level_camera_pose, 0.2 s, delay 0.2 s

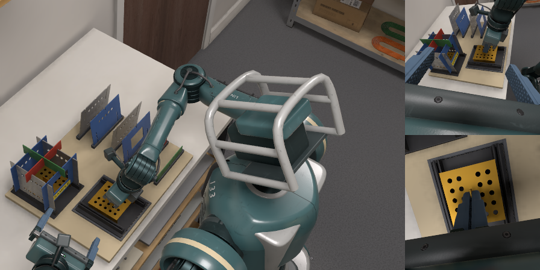R -68 1344 844, -32 93 20, 52 0 85, 1. L -139 1145 630, 15 38 91, 86 41 -31, 110. Base. Camera 1416, 10 78 62, 99 -13 0
R483836461468593520552500585001 L465786407515538591586541469110 B500500500

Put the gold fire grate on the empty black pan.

R483837461468593520552500585000
